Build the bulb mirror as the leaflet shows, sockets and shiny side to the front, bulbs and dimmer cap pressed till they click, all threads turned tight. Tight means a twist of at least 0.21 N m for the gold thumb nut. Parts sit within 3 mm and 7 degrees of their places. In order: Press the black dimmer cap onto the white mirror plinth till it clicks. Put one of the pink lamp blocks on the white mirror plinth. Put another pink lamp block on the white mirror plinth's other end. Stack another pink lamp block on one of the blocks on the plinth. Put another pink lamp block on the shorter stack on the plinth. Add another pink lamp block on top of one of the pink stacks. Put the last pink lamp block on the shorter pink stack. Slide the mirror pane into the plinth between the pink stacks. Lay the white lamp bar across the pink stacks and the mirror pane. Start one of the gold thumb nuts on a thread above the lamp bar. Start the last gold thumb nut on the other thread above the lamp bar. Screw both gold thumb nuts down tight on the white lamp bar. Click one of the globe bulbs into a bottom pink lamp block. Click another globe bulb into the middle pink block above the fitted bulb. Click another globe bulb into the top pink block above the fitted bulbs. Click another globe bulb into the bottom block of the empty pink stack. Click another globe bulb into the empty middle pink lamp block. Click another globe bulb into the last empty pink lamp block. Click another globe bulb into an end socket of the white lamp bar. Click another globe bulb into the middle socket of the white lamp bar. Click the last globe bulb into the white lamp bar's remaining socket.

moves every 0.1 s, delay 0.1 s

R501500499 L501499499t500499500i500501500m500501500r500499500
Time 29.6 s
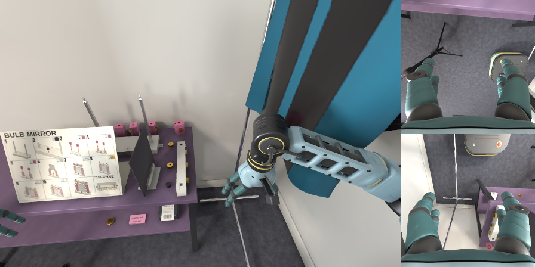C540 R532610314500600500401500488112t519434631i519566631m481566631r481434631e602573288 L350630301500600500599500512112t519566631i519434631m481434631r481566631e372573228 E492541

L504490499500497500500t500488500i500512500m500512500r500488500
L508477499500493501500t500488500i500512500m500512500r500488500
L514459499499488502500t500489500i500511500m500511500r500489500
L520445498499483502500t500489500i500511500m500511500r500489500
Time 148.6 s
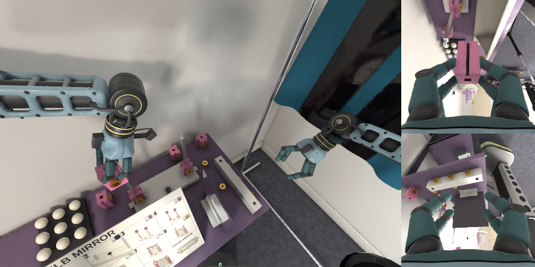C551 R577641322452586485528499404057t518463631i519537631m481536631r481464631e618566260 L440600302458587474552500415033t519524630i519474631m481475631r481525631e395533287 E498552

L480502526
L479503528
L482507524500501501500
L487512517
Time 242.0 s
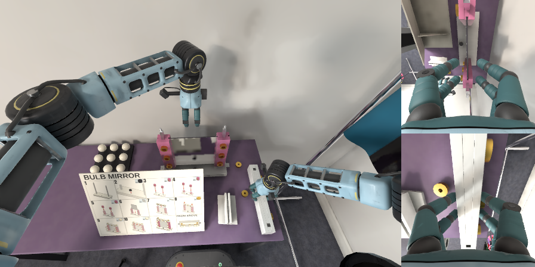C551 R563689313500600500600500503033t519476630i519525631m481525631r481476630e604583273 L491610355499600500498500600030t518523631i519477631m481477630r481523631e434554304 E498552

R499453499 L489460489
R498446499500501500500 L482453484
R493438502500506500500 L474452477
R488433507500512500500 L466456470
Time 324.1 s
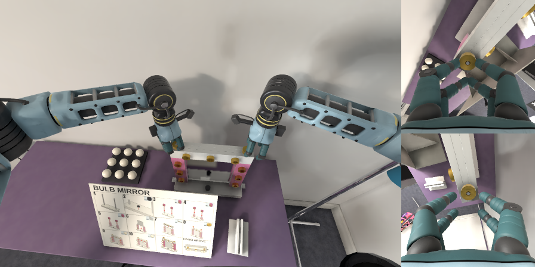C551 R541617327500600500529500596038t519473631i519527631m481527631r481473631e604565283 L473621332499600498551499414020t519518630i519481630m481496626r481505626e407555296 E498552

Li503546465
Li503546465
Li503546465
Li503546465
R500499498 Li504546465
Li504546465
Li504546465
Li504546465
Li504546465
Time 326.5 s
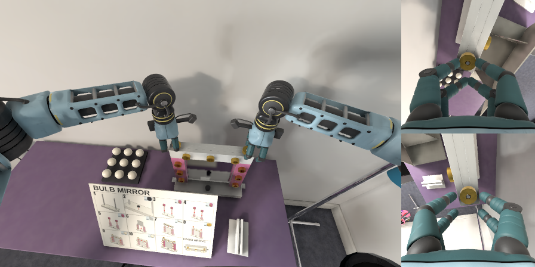C551 R542621327500600500527500596038t519473631i519527631m481527631r481473631e604566283 L473621334499600499519499402021t519518630i519481630m481496626r481505626e407555296 E498552

Rt500504500i500497500m500497500r500503500 Lt498470484i505546464
Rt500512500i500488500m500489500r500512500 Li505546464
Rm500489500 Li505546464
R499499497500502500500t500503499i500495499m500495499r500506499 Li505546464
Rt500508496i500487495m500489496r500511495 Li505546464
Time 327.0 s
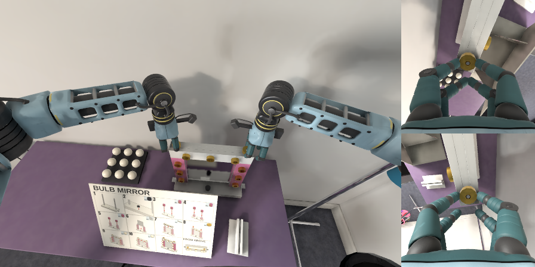C551 R542621327500600500527500596026t519480632i519522632m481519631r481481631e604566282 L473621334499600499519499402021t518518630i519481630m481496626r481505626e407555296 E498552

R499499497500505500500t500514494i500477490m500482492r500518491 Li505546464
R499499497501508500500t500516494i500474489m500481491r500519491 Li505546464
R498498496501515500500t500517493i500473488m500485493r500515493 Li505546464
R497498495500521500500i500473488 Li505546464
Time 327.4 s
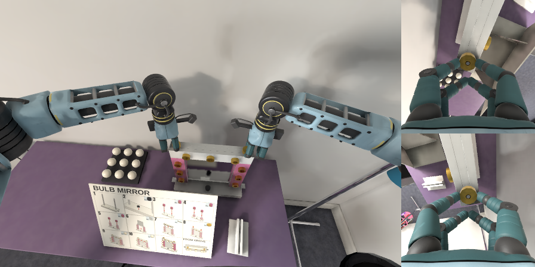C551 R542621327500600500530501595024t519481630i519521631m481507626r481494626e605566282 L473621334499600498519499402021t518518630i519481630m481496626r481505626e407555296 E498552

R496498494500529500500 Li505546464
R496498492500536500500r500510496 Li505546464
R495499492500543500500 Li505546464
R495499491499548500500 Li505546464
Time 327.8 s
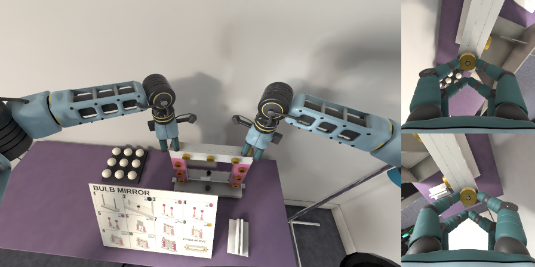C551 R541621326500600501558500581026t518481630i519523632m481506626r481495626e605567282 L473621334500600498518499402021t518518630i519481630m481496626r481505626e407555296 E498552

R496499490499550500500t500516494r500510495 Li505546463
R497499488499551499500 Li505546463
R497499486498551499500i500471487 L499498496501501500500t500469483i505545464
R496499483498552500500t500512496i500471487m500487494r500512494 Lt500468483i505544465
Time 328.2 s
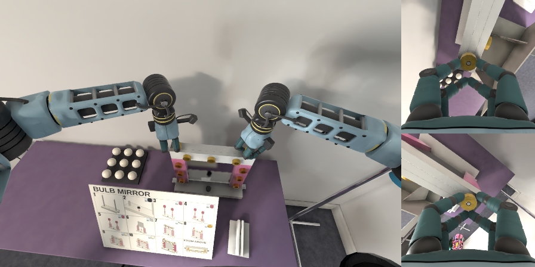C552 R538621325499600502593500538017t519488628i519521632m481506626r481495626e604568281 L473621332500600498518498402020t518519630i519483630m481496626r481505626e408555294 E498552

R494498481497552500500i500472487 Li506544466
R492498479497553501500t500504500i500475489m500487495r500512495e493504505 Li506543467
R490499485497551501500t498501501i500485494m500493498r500506498 L499497495t499467482i506543466
R489499485498549500500t498498502i500490496m500497500r500502500 Li506543466
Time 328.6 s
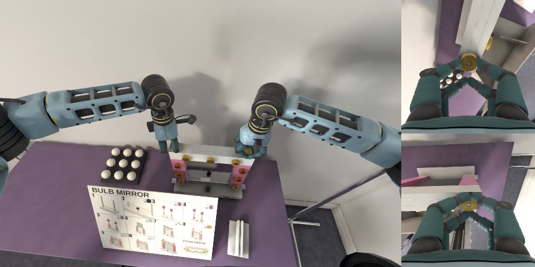C552 R537620325500600502599500486000t521495626i519512630m481505626r481496626e602570281 L473621332500600498518498402020t518520630i519483629m481496626r481505626e406555293 E498552

R487499487498546500500t498497502i500494498m500500501r500499501 Li506544466
R486499488498543500500t498497502i500497499m500501501r500498501 Lt500467483i506544466
R485499489498538501500t499499501m500501501 Li506544466
R484499489499534501500t499499501i500499500m500502501r500498501 Li506544465
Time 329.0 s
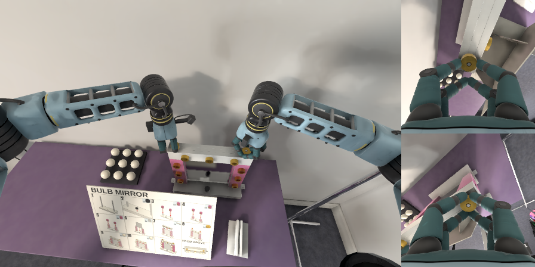C552 R535620326501600501571500430003t519491629i519510630m481507629r481493628e598571283 L471620332499600498518498402021t517520630i519483630m481496626r481505626e404555293 E498552

R484499490499528501500i500501500m500502501r500497501 Li505545465
R483498491499522501500i500501500m500502500 Li505545465
R487499494499514501500t498503499i500497499m500503501r500497501 Lt501469484i505546465
Li505546464
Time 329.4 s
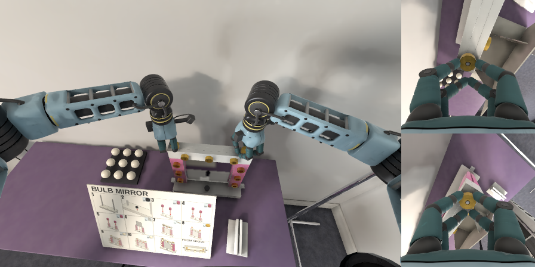C551 R534620327501600501542500409015t520485632i519516632m481509630r481491629e596572285 L471621333499600499518499402021t517518630i519481630m481496626r481505626e404555294 E498552

R491500495 Lt500470484i505546464
Rr500499501 Li505546464
Rm500501500 Li505546464
Rt499505499i500494498 Li505546464
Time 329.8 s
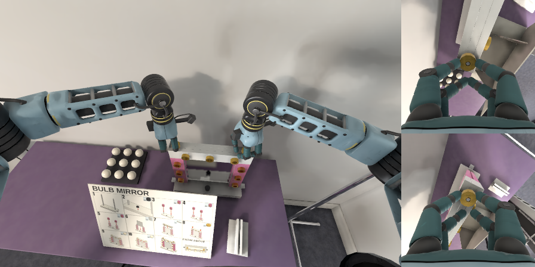C551 R533620327501600500535500406021t520482632i519519633m481511630r481489630e596573286 L472621334500600499518499402021t518518630i519481630m481496626r481505626e405555295 E498552

Rt499502500i500497500 L498498496500503500500i505546464
R493500495t500499500i500501500r500500499 L498498497500505500500i505546464
Rt500497500i500503500m500502500r500498499 L498498498500508499500i505546464
Rt500496499i500504499m500505500r500495499 L498498498500512499500i505546464
Rt499490499i500510499m500514501r500486501 L498498499500515499500i505546464
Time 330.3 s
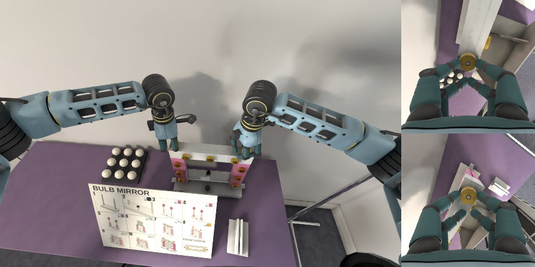C551 R532620327501600500536500407027t521479633i519522633m481512630r481488630e597573287 L472621334500600499514499401021t518518630i519481630m481496626r481505626e406555296 E498552

Rt498491498i500510498r500487501 L498498499500518500500i505546464
Rt498496499i500504499m500510500r500490501 L499498500500519500500i505546464
L499498500500520500500i506546464
Rt500502500i500498500r500497500 L499498499500516500500i506546464
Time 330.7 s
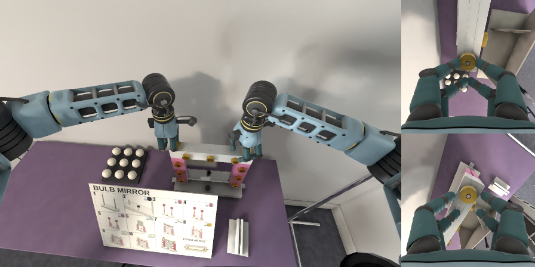C551 R532621327500600500536500407044t519470631i519530631m481525631r481476631e597573286 L473621335500600499497499400021t519518630i519481630m481496626r481505626e407555296 E498552

Ri500498500 Li506546464
Rt500501500 Li506546464
Li506546464
Li506546464
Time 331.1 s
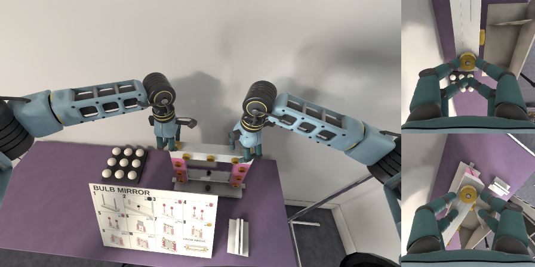C551 R532621327500600500536500407040t519472631i519528631m481527631r481473631e597573287 L473621336499600499485499401021t519518630i519481630m481496626r481505626e408555296 E498552

Rt500503500i500496500m500497500r500503500 Lt499474487i505543470m500526480r500474480
Rt500512500i500488500m500489500r500511500 Lt499488496i503520491m500512493r500488493
Rt500512500i500488500m500489500r500511500 Lt500501500i500499500m500499500r500501500
Rt500503499i500495499m500495499r500505499 Lt500503500i500498500m500497500r500503500
Rt500507497i500487495m500489496r500511496 Lt500505500i500497500m500496500r500504500
Rt500514494i500477490m500481492r500519492 Lt500509501i500494500m500486503r500513503
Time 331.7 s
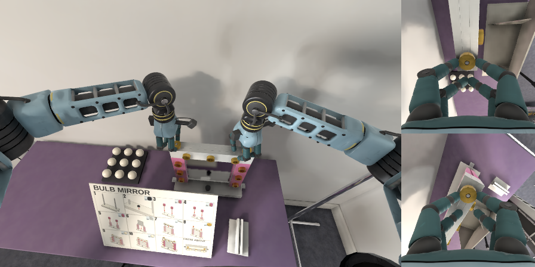C551 R532620327500600500536500407025t519480632i519521632m481518631r481482631e597573287 L473620336499600499484499401026t519520630i519477631m481493626r481507626e408555297 E498552

Rt500516494i500475489m500480491r500520491 Lt500506501i500493500m500484504r500515504
Rt500518494i500474489m500484493r500516493 L499500499500501500500m500485504r500514504
Rm500489495r500511495 L499500499i500499500m500490502r500510502
Li500502500m500494501r500506501
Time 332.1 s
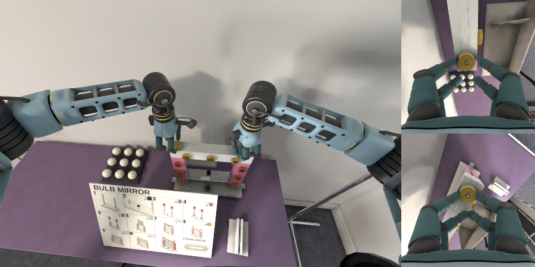C551 R532621327500600500536500407022t519481630i519519631m481506626r481494626e597573287 L473620336500600499483499401040t519527631i519471631m481479630r481521630e408555297 E498552

Rt500517493 Li500502500r500504501
hold
hold
R500499498500501500500t500520491i500469484m500485491r500515491
R500499499500502500500t500528485i500458473m500474481r500526481
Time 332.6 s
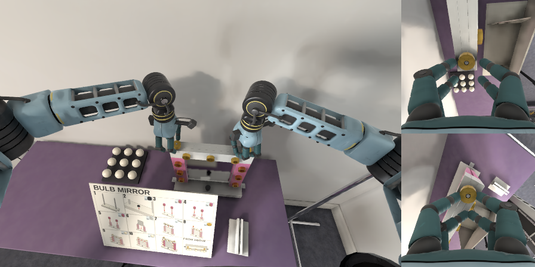C551 R532621327500600500536500407022t519482630i519520631m481506626r481494626e597573287 L473620336500600499482499402039t519527631i519472631m481473631r481527631e408555297 E498552

R499499499500506500500t500529484i500457471m500473480r500527480
R499499500500511500500t500530484i500456470m500472479r500528479
R499499501501515500500
R499499501501519500500
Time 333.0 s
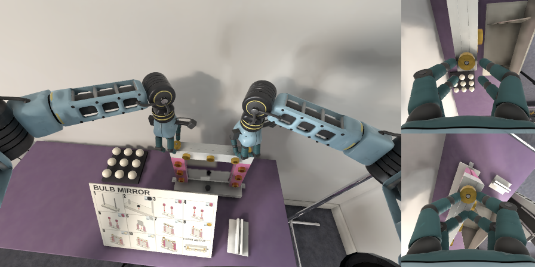C551 R532621327500600499531499405021t518482630i519519631m481505626r481495626e597573287 L473620336499600499482499402039t519527631i519472631m481473631r481527631e408555297 E498552

R499499502501521500500
R499499502500521500500
R502499502500515500500
Ri500459473m500474481r500527481
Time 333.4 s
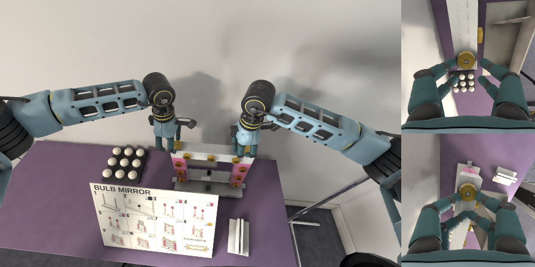C551 R532621328500600500506500400018t518483630i519517630m481505626r481495626e597574287 L473620336500600499482499402039t519527631i519472631m481473631r481527631e409555297 E498552

Rt501528485r500526481
Rt501527486i499460474m500475482r500525482
hold
Rt501521491i499469483m500481488r500519488
Rt500507498i500488496m500493497r500507497
Rt500499500i500501500m500501500r500499500
R503499499t500497500i500503500m500503500r500497500
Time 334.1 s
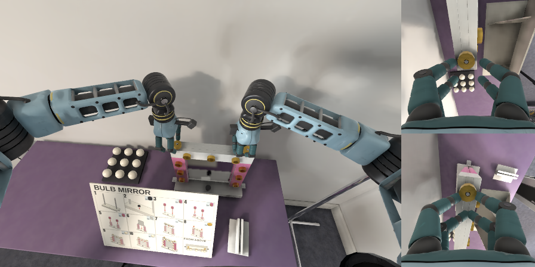C551 R532621329499600500502500400020t517482630i519518631m481506627r481494627e597575288 L473620336500600499482499402039t519527631i519472631m481473631r481527631e408555297 E498552

Rt500496500i500504500m500504500r500496500
Rt501491500i500509500m500515503r500485503
Rt501490500i500509500m500516504r500484504
Rt501494500i500505500m500515503r500485503
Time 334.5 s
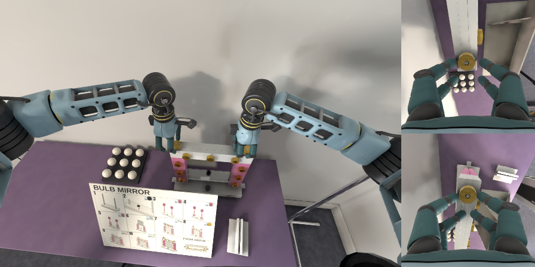C551 R532621329500600500502500400035t517474631i519525631m481515628r481485628e596574288 L472620336499600499482499402039t519527631i519472631m481473631r481527631e408555297 E498552

Rt501500501i500501500
Rm500505501r500495501
Rt500502500m500503501r500497501
hold
hold
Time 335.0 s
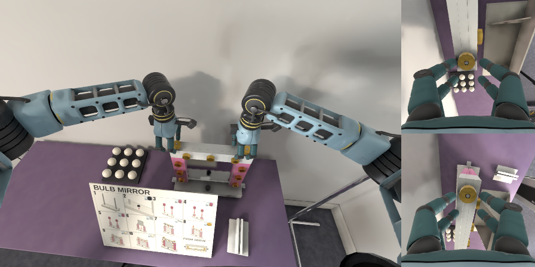C551 R532621329500600500502500400039t518472631i519528631m481527631r481473631e596574288 L473620336500600499482499402039t519527631i519472631m481473631r481527631e408555297 E498552

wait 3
R500500499
hold
hold
R501499499500496500500
R501499498500493500500
R501499498500491500500
R501499498500491500500
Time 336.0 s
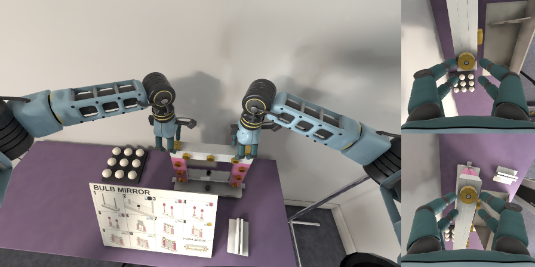C551 R532621329500600500506500400039t518473631i519528631m481527631r481473631e596574287 L473620336500600499482499402039t519527631i519472631m481473631r481527631e408555297 E498552

hold
hold
R500500498
hold
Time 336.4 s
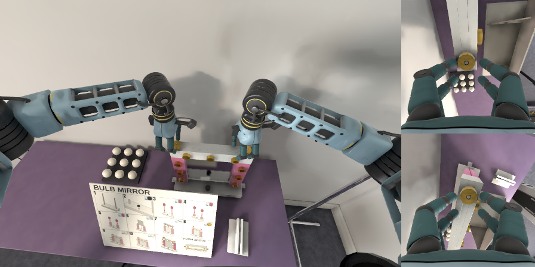C551 R533621329500600500514500401039t518473631i519528631m481527631r481473631e597574287 L473620336500600499482499402039t519527631i519472631m481473631r481527631e408555297 E498552

hold
Rt500505500i500494500m500494500r500506500
Rt500512500i500488500m500488500r500512500
Ri500488500
Rt500508498i500487496m500487496r500514496
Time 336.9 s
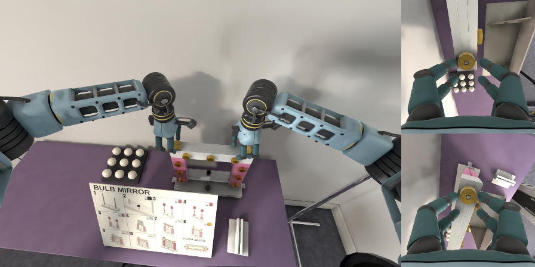C551 R533621328500600500514500401029t518478631i519523631m481522631r481477631e597574287 L473620336500600499482499402039t519527631i519472631m481473631r481527631e408555297 E498552

R500500499500501499500t500519491i500469484m500472485r500528485
Rt500529483i500456470m500462472r500538472
Rt500530483i500455469
R500499499501501500500t501533482i500453466m500469476r500531476
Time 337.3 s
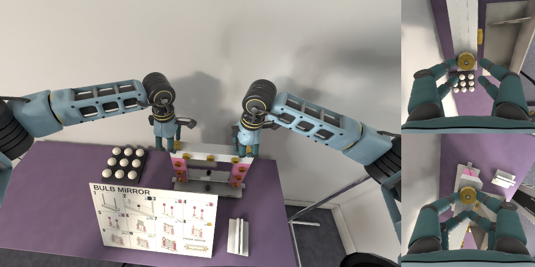C551 R533621328500600499513499401023t518481630i519520631m481505626r481495626e597574288 L473620336500600499482499402039t519527631i519472631m481473631r481527631e408555297 E498552

R500499499501503500500i500453465m500469476
R500499500501505500500
R500499500500507500500m500469475r500531475
R501499500500508500500
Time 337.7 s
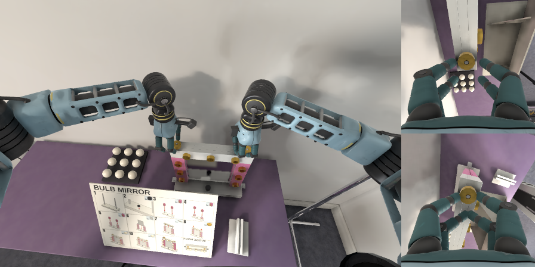C551 R532621329500600500511500401022t518481630i519520631m481505626r481495626e596574288 L473620336500600499482499402039t519527631i519472631m481473631r481527631e408555297 E498552

R501499500501509500500
R502499500501509500500
R502499500501509500500
R503499500500509500500
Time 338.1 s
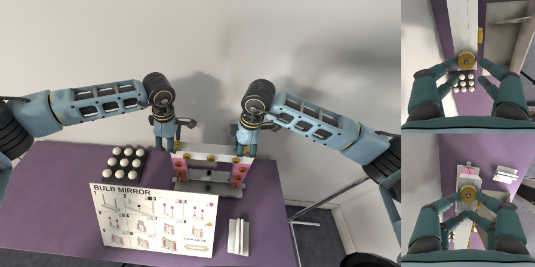C551 R532621329500600500501500400021t518482630i519519630m481505626r481495626e596574287 L473620336500600499482499402039t519527631i519472631m481473631r481527631e408555297 E498552

hold
hold
hold
Rt501525487i500462477m500475482r500525482
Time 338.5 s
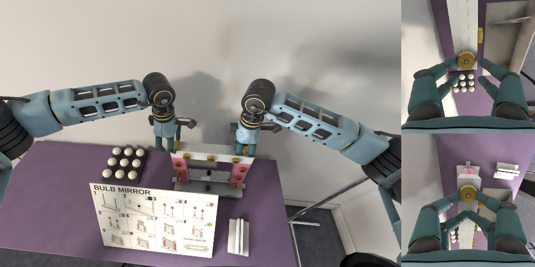C551 R532621329500600499494499400021t518482630i519519630m481505626r481495626e596575287 L473620336500600499482499402039t519527631i519472631m481473631r481527631e408555297 E498552

Rt500509497i500486495m500491495r500509495
Rt500499500i500501500m500501500r500499500
Rt500497500i500503500m500503500r500497500
Rt500496500i500504500m500504500r500496500
R501499499t501492500i500508500m500515503r500486503
